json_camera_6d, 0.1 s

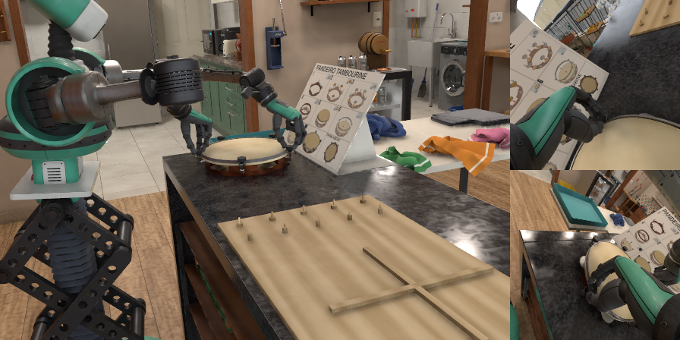R -174 -65 1488, 9 94 33, 57 -32 76, 16, tips 15 32 124, 24 61 125, 6 64 125, -10 43 56, -22 42 51. L 102 -78 1476, 9 95 29, -94 -2 35, 17, tips 15 -32 123, 23 -65 125, 6 -63 125, -9 -41 58, -21 -41 52. Base. Camera 444, -6 -95 -30
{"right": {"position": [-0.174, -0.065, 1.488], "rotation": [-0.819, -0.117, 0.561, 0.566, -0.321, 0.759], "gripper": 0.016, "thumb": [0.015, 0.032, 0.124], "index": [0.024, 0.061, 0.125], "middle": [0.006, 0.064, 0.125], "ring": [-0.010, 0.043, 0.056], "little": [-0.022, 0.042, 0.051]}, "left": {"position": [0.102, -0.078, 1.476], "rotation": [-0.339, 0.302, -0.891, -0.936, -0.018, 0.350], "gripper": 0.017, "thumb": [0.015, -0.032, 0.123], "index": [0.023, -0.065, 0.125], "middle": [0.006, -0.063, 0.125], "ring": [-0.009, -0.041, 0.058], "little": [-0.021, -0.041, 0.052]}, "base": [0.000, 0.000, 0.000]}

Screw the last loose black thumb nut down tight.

{"right": {"position": [-0.173, -0.065, 1.487], "rotation": [-0.819, -0.117, 0.562, 0.567, -0.321, 0.759], "gripper": 0.001, "thumb": [0.016, 0.045, 0.120], "index": [0.023, 0.055, 0.123], "middle": [0.006, 0.057, 0.122], "ring": [-0.010, 0.042, 0.056], "little": [-0.022, 0.042, 0.051]}, "left": {"position": [0.102, -0.078, 1.477], "rotation": [-0.647, 0.261, -0.717, -0.758, -0.114, 0.642], "gripper": 0.002, "thumb": [0.016, -0.043, 0.120], "index": [0.022, -0.057, 0.123], "middle": [0.006, -0.057, 0.123], "ring": [-0.010, -0.042, 0.057], "little": [-0.021, -0.042, 0.051]}, "base": [0.000, 0.000, 0.000]}
